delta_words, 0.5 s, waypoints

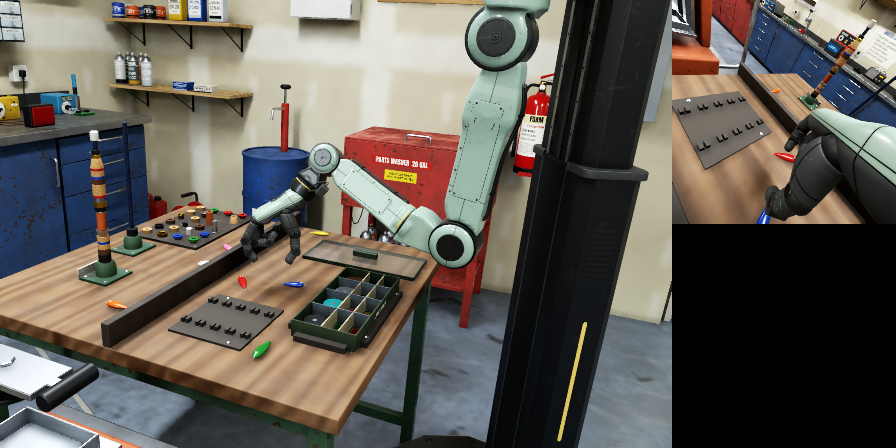R -126 480 1168, 2 99 -11, -100 1 -4, 41, tips 20 14 144, 20 96 143, 8 53 90, -13 48 79. Base. Camera 562, 2 32 95, 100 -5 0

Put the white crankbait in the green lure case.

R left 122 up 4 away 82 tipaway 10 cw 29 tipright 2 close 23t503517484i503485488m500500500r500500499 B500500500
